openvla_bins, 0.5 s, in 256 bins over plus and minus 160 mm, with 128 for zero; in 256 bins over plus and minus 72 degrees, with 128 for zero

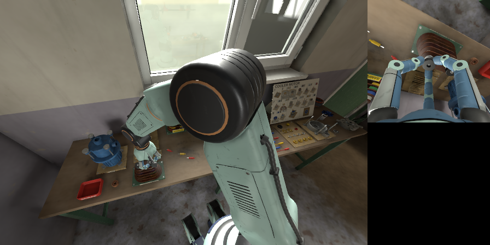R -170 196 616, 0 69 72, -99 10 -9, 22, tips 0 -19 146, 17 9 146, -16 9 146. Base. Head -26 46. Camera 1428, 0 -70 -72

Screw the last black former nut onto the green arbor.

127 129 129 128 176 179 13 128 127 129 129 129 129 126 128 129 128 128 128 128 128
